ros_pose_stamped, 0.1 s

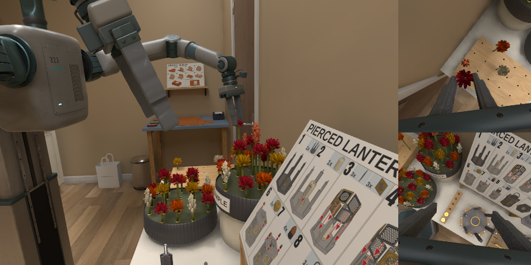R 514 -390 417, 34 16 -93, 43 -90 0, 128. L 703 294 265, 17 -13 -98, -64 -77 -1, 38. Base. Camera 613 -779 475, -8 97 -23, 100 7 -5
right_pose: {position: {x: 0.5144, y: -0.3899, z: 0.4175}, orientation: {x: -0.957, y: -0.218, z: -0.188, w: 0.042}}
right_gripper: {position: 0.1280}
left_pose: {position: {x: 0.7029, y: 0.2941, z: 0.2654}, orientation: {x: 0.934, y: -0.341, z: 0.102, w: 0.032}}
left_gripper: {position: 0.0376}
base: {forward: 0.0000, left: 0.0000, turn_left: 0.000}

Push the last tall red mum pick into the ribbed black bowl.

right_pose: {position: {x: 0.5146, y: -0.3900, z: 0.4175}, orientation: {x: -0.957, y: -0.218, z: -0.189, w: 0.042}}
left_pose: {position: {x: 0.6684, y: 0.2461, z: 0.2935}, orientation: {x: 0.934, y: -0.341, z: 0.099, w: 0.034}}
left_gripper: {position: 0.0318}
base: {forward: 0.0001, left: 0.0001, turn_left: 0.000}
